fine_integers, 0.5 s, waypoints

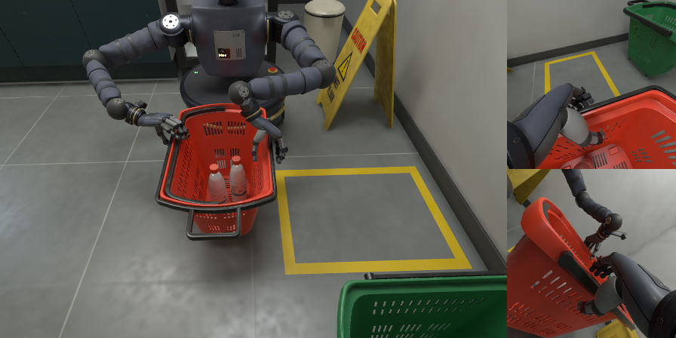R 520 -182 334, 38 53 -76, 0 82 58, 64, tips 15 7 125, 21 87 126, 4 85 125, -12 87 122, -27 82 111. L 630 125 338, 50 -12 -86, 0 -99 14, 61, tips 15 -9 124, 21 -85 125, 4 -85 125, -12 -85 122, -28 -85 109. Camera 1301 72 1004, -69 1 -73, 3 100 -2
51972,-18236,33433,1681,26402,8348,6392,1492,702,12455,2057,8695,12565,379,8492,12549,-1210,8666,12197,-2690,8230,11101,62956,12464,33768,29018,475,7779,6100,1523,-855,12434,2089,-8454,12534,418,-8456,12534,-1231,-8525,12155,-2781,-8477,10939

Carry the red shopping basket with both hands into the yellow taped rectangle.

52031,-17023,31699,1682,26386,8338,4891,1493,1442,12456,2054,7925,12565,382,7537,12554,-1207,7754,12197,-2793,9054,10896,62963,12205,31581,29015,470,7785,4474,1523,-1645,12434,2086,-7495,12536,421,-7500,12539,-1228,-7566,12156,-2721,-8079,10929
